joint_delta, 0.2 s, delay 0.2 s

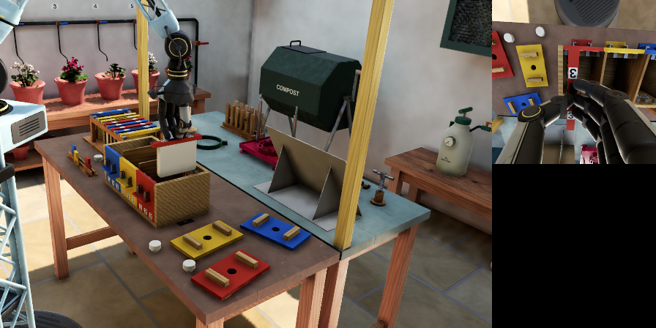R joints 36 28 -19 121 16 34 -119, 397 -428 302, 0 0 -100, 61 80 1, 0, tips 0 -12 176, 30 7 178, 0 7 178, -30 7 178. Torso joints 617. Base. Camera -967 -969 832, 90 20 -40, 25 -97 7

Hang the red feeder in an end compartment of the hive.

R534572538507524418477501t500532480i500481491m500481491r500481491 B500500500
